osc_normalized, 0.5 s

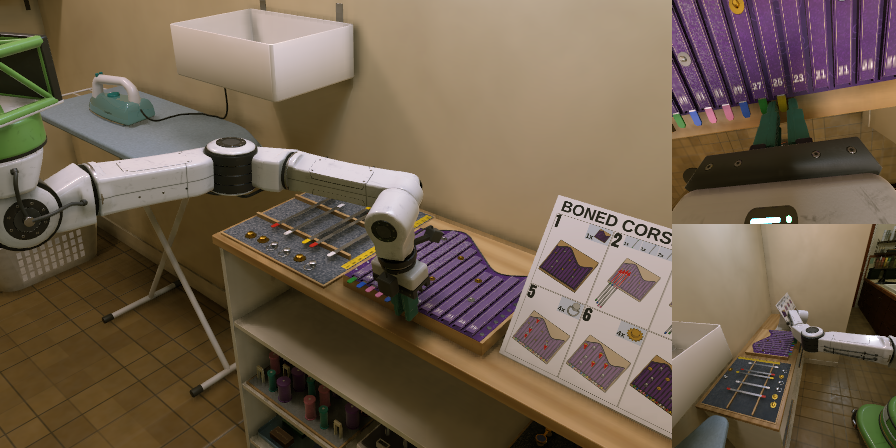R 655 -542 41, 21 -8 -97, -37 -93 0, 15. Base. Camera -269 -798 752, 81 34 -48, 38 -93 -3

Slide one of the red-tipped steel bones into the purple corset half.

[0.143, 0.269, 0.223, 0.000, 0.000, 0.000, 0.69, 0.000, 0.000, 0.000]
